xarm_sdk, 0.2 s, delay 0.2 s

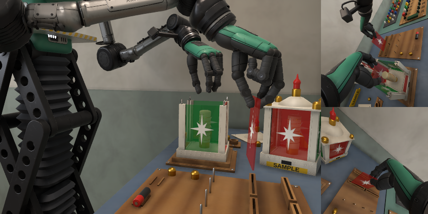R 541 -115 981, 6 -1 -100, 100 -1 6, 0, tips 15 39 124, 25 51 126, 7 54 125, -10 43 56, -22 42 51. L 420 80 992, 16 -3 -99, -69 71 -13, 41, tips 15 -19 125, 24 -75 125, 6 -75 125, -10 -40 66, -22 -39 60. Base. Camera 523 -604 1028, -31 94 -13, 95 31 0
right.set_servo_cartesian([541.1, -114.6, 980.9, 176.7, 0.7, 89.7])
right.set_gripper_position(0)
right.move_thumb(15.0, 39.3, 123.7)
right.move_index(24.8, 51.3, 125.6)
right.move_middle(6.5, 53.8, 124.5)
right.move_ring(-10.3, 43.1, 55.5)
right.move_little(-22.0, 42.3, 50.8)
left.set_servo_cartesian([420.0, 79.9, 992.2, -172.3, 5.3, -134.9])
left.set_gripper_position(367)
left.move_thumb(14.8, -18.8, 124.7)
left.move_index(24.0, -75.2, 125.4)
left.move_middle(6.0, -75.1, 125.0)
left.move_ring(-9.8, -40.1, 65.8)
left.move_little(-21.5, -38.9, 59.6)
base.move(0.0, 0.0, 0.0)

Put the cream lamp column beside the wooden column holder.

right.set_servo_cartesian([541.1, -114.3, 977.2, 176.5, 0.7, 89.7])
right.move_thumb(17.5, 52.2, 118.8)
right.move_index(22.0, 44.3, 122.8)
right.move_middle(5.9, 49.3, 122.6)
right.move_ring(-10.4, 43.3, 55.2)
right.move_little(-21.3, 41.5, 51.5)
left.set_servo_cartesian([420.3, 79.9, 991.3, -172.3, 5.3, -134.9])
left.move_thumb(15.5, -18.9, 124.7)
left.move_ring(-9.9, -39.8, 66.2)
left.move_little(-20.8, -39.5, 59.7)
base.move(-0.1, -0.1, 0.0)
